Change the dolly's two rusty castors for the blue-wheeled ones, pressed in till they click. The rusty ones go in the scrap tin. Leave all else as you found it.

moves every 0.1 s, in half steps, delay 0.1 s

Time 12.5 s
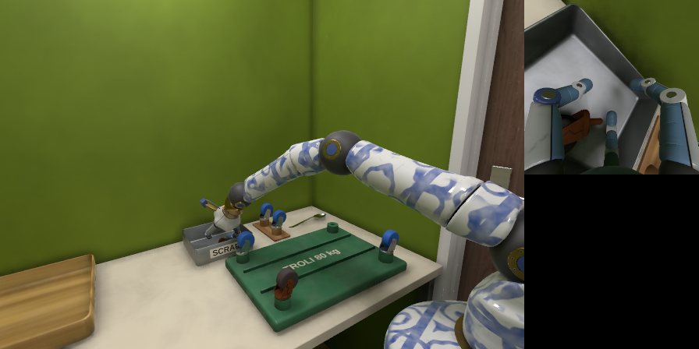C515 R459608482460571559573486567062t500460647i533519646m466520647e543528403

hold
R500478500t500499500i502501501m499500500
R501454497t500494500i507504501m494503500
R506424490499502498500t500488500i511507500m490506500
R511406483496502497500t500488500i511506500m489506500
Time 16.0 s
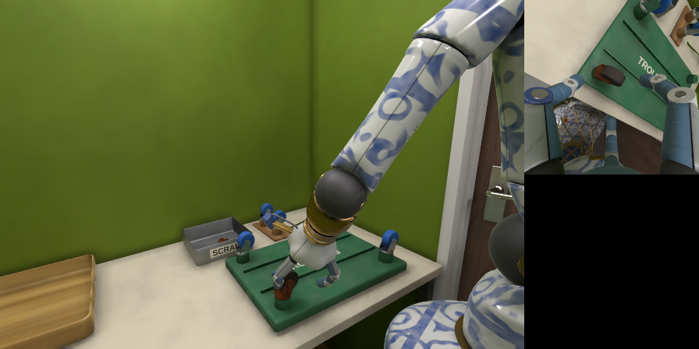C515 R516586384480584551581485556089t500447647i546526647m454526647e579470347

R486526516499502498500t500503500i498499500m502499500
R474550533499504498500t500508500i493496500m507496500
R475560538t500512500i490494500m510495500
R484550531t500512500i490494500m510494500
R492534520t500512500i489494500m511494500
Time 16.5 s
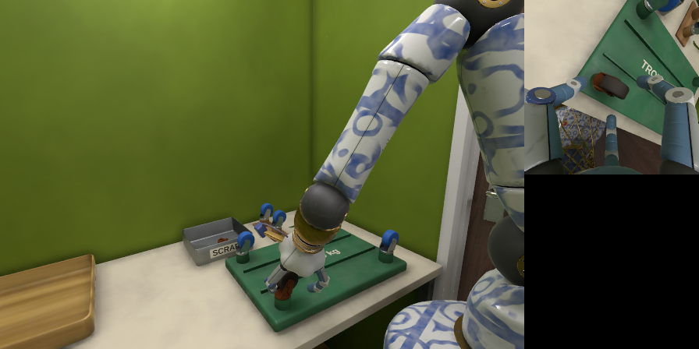C515 R512594390482584551582484555077t500454647i541523647m459523647e569474356

R494522514t500512500i489494500m511494500
Rt500512500i489494500m511494500
Rt500512500i489494500m511494500
Rt500512500i489494500m511494500
R500500500t500513500i489494500m511494500
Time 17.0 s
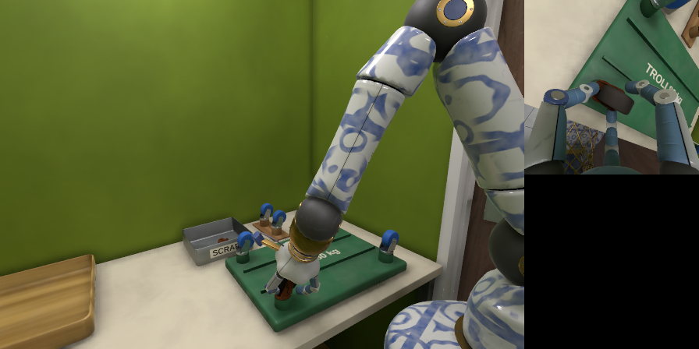C515 R510599393482584551582484555042t500473647i525515647m474515647e564477360

Rt500502499i497499499m504498499
Rt500510494i485492492m514492492
R501496502t500523486i469483479m529483480
R500488500t500534478i459477465m540477466
R500478500
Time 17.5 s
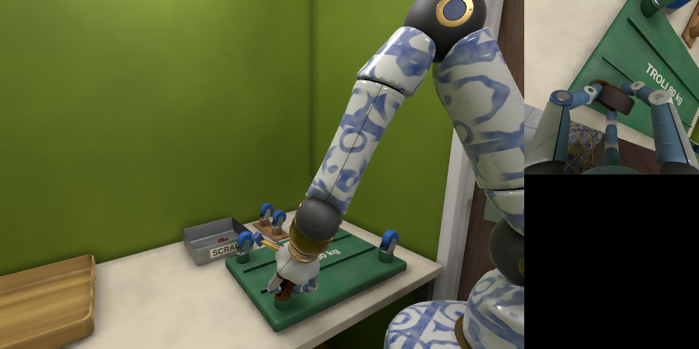C515 R510599393482584551582484555031t500477646i521511647m479511646e564477361

R502466499i461479467m539480469
R501460502i462479469
R498452501t500530481
R500452500t500528483m539478468
R500460500
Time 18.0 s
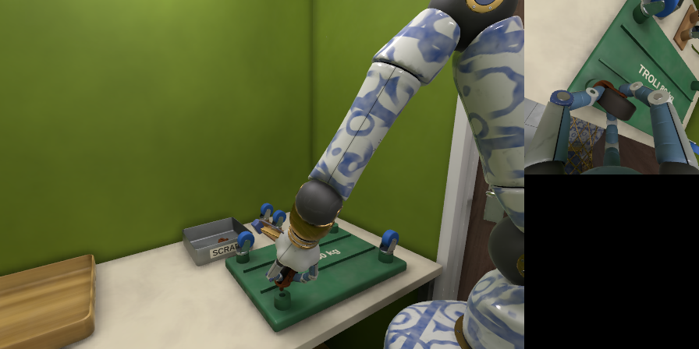C515 R510591393482584551582484555026t500481644i519510645m480512645e571473356

R500478500
Ri462481470m538477468
hold
hold
hold
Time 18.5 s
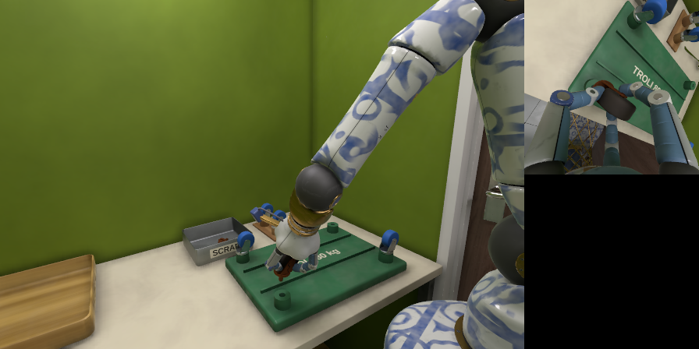C515 R510586393482584551582484555026t500481644i519510645m480512645e574472352

hold
R500498500i462482470
hold
hold
hold
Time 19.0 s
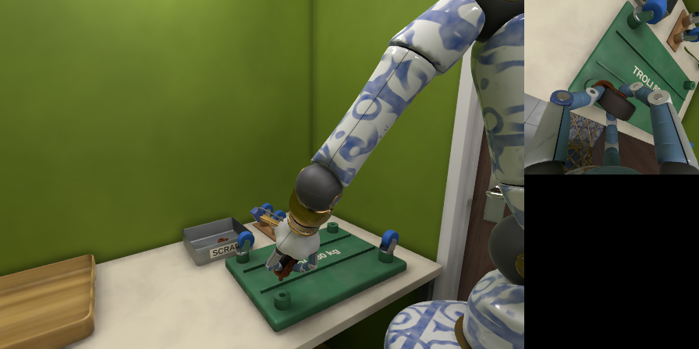C515 R510586393482584551582484555026t500481644i519510645m480512645e575472352

hold
hold
hold
hold
Ri461483470
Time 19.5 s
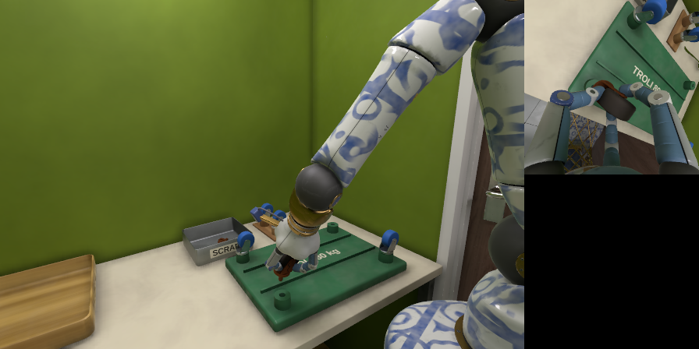C515 R510586393482584551582484555026t500481644i519510645m480511646e575472352

hold
hold
hold
Rt500527484i464481471m541479467
hold
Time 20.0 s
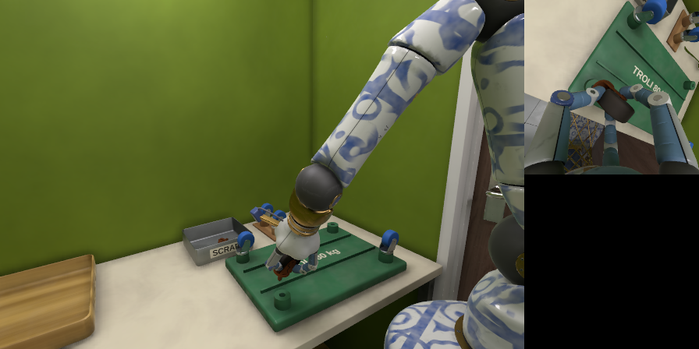C515 R510586393482584551582484555026t500482644i516512644m477510646e575472352

Ri466479472m543481466
R499484503
R496464506502500499500
R488444524503498501500
R475434547503496501500t499527484m543482466
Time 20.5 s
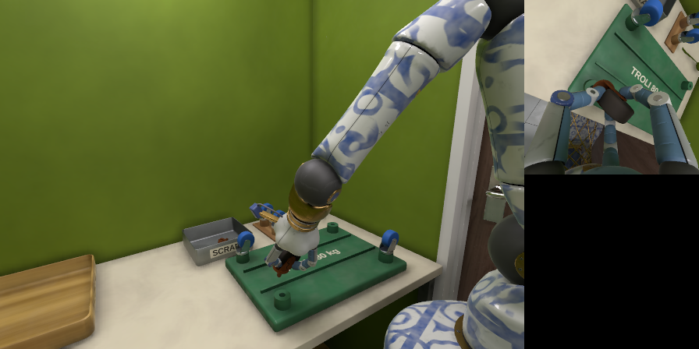C515 R510583393482584551582484555026t500482644i516512644m477510646e577471351

R462442571504496503500
R455460586504496503500
R450478595505494502500
R448488596506492504500
R448494596506492504500t499527484i466479473m544482465
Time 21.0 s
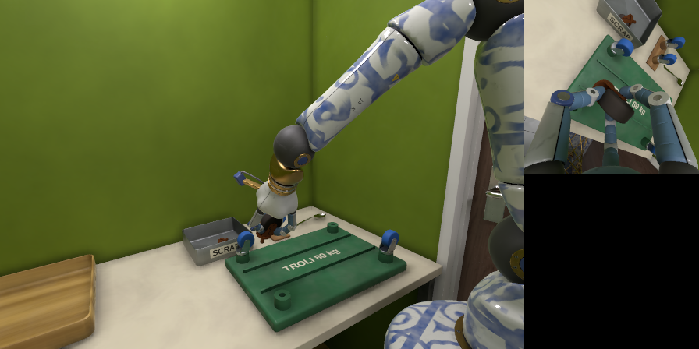C515 R500570411479582553580483558026t500482644i516512644m478510646e576472356

R447498597506492504500
R447500599509492504500t499526485
R447500599509492504500
R448500596507492505500
R447502599507492505500
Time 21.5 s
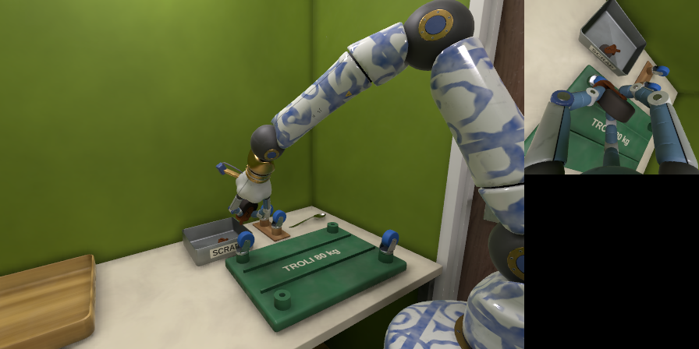C515 R486570436473579556576482562026t500482644i517511645m479511646e566480372

R447502597509490504500t499526485i465480472m543481464
R447502597509490504500t499526485
R447506597507492505500t499526485
R447512597506492504500t499526484
R449522594506494504500t499526485
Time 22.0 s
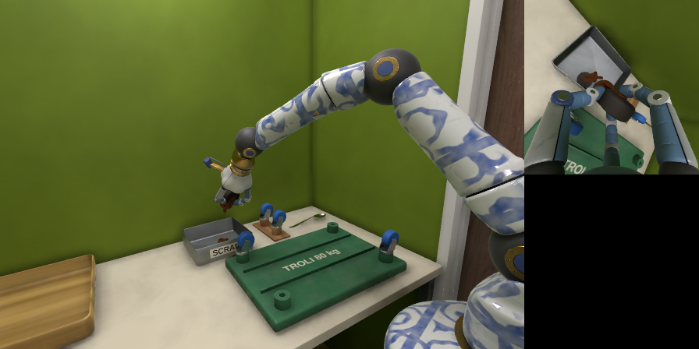C515 R471570461467575557572481566026t500481644i518510645m480512646e558494388

R450534591507494505500t499526485i464481472
R456552577506494504500t499526485i464482472
R466570560506494504500t499526485
R479568538t499526485
R489554517t499526485
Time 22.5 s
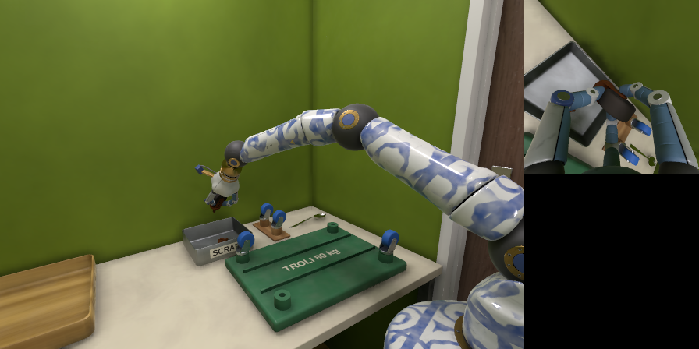C515 R460581482463572558569479569026t500482644i518510645m480512646e549517402

R495532503t499526485
Rt499526485
Rt499526485
Rt499525486i464482473
Rt499525486m542480464
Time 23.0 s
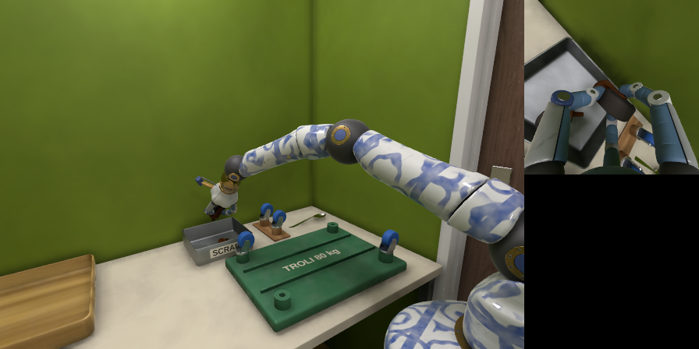C515 R458589485462571559569479569026t500481644i518510645m480512646e547522403

Rt499525486
Rt499525486
Rt499525486i464483473
R500500500t499525486
R500512500t499525486
R502526499t498525486
R502542499t498525486m542479463
R502552499501498502500t498525486
R500558500t498525486
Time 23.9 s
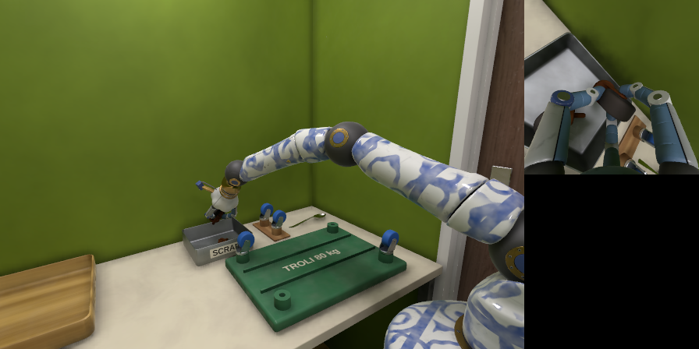C515 R458594485462571559569479569026t500481644i518510645m480512646e546524403

R500558500t498525486e483526498
R500552500t498525486
R499538498t498525486
R502520499t498525486
R502506499t498525486i464484474
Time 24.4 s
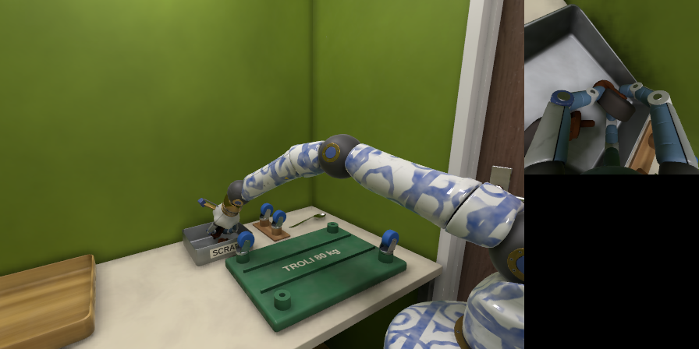C515 R458607485461571559568480570026t500481644i518510645m480512646e543531404

Rt498524486
Rt498524487
Rt498524487
Rt498524487
Rt498524487
Rt499514493i478490488m527487483
Rt500501499i497499499m503498499
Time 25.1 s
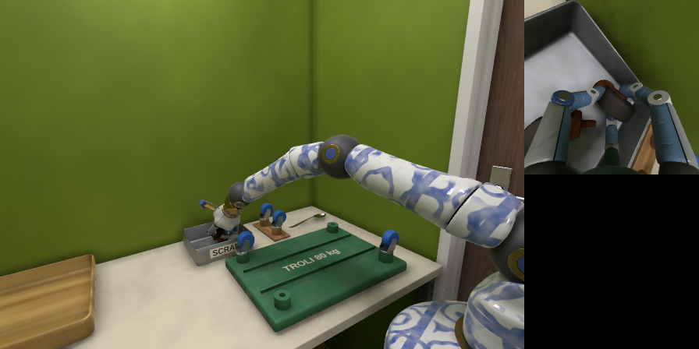C515 R458608485460570559568480570025t500482644i518511645m480512646e543531403

Rt500499500i500500501m499500500
Rt500498500i501500500m499500500
Rt500497501i501500500m500500499
Rt500496500i502501499m500500499
Rt500488502i507505500m494504500
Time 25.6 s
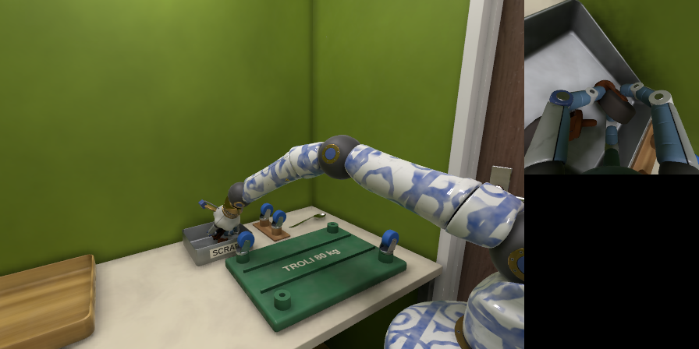C515 R458608485461570559568480570030t500481644i520511646m476513646e543531403

Rt500479502i513508501m488508500
Rt500483502m487508500
Rm490507500
R500500500t500498501m496503500
Ri502501500m501499500
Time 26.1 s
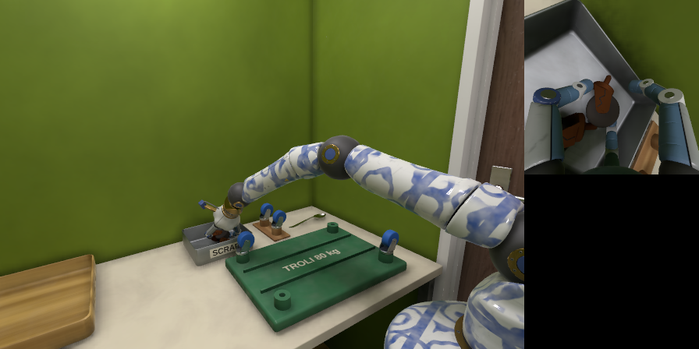C515 R458608485461570559568480570063t500461646i532519646m464521646e543531403

Rm503498500
hold
hold
hold
R500478500499502498500t500496500i504502500m498501500
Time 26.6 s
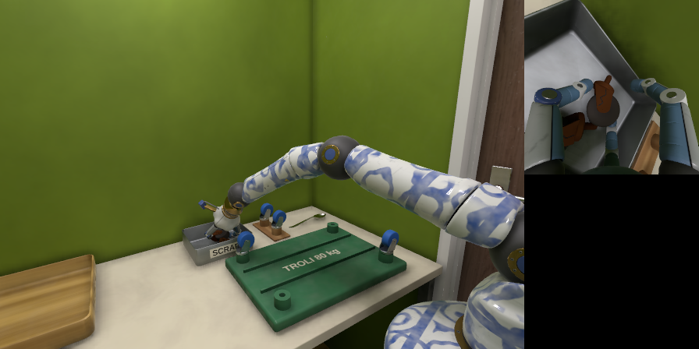C515 R458608485461570559568479570063t500461647i533520646m464521647e543531404

R504454500497502499500t500491500i508505500m493504500
R515426499496502500500t500487500i512507500m488507500
R529412499495504498500m491506500
R549408495492504497500i506503500m495503500
R571420493492504497500
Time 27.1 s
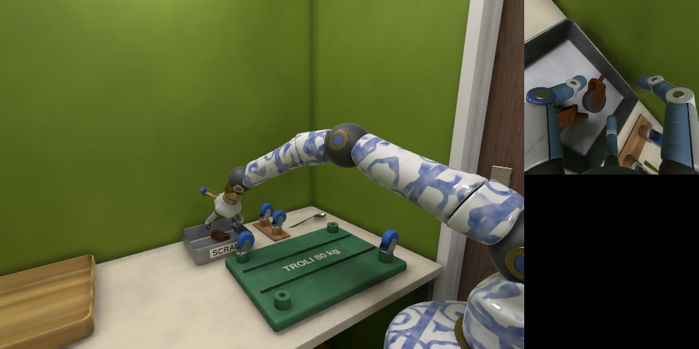C515 R461595485462572558570481569086t500449647i543525646m455526647e547523404

R592438491490506498500
R601458491490506498500
R610478491489506497500
R613492492489506497500e571446488
R614500491489506497500
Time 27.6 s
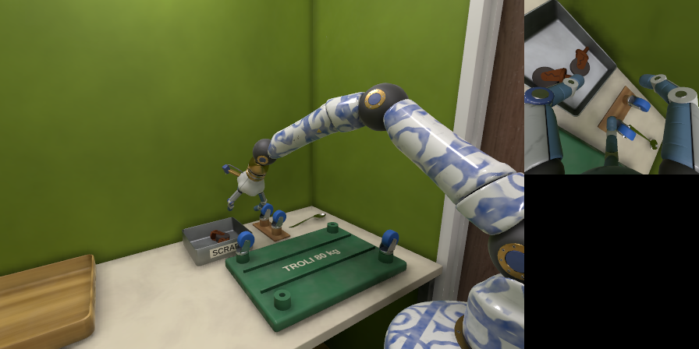C515 R484581483466577554572484567089t500448647i545526646m454527647e566504402

R614506493490506498500
R609516498492506497500
R596526502492504497500
R565532509
R536532513
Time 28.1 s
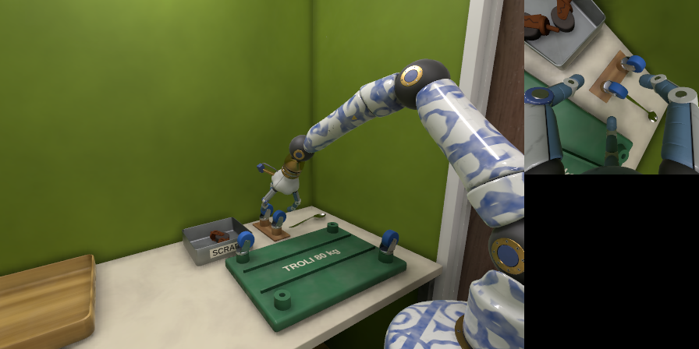C515 R512584482470581550575488565089t500448647i545526646m454527647e582495400

R512522510
hold
hold
hold
hold
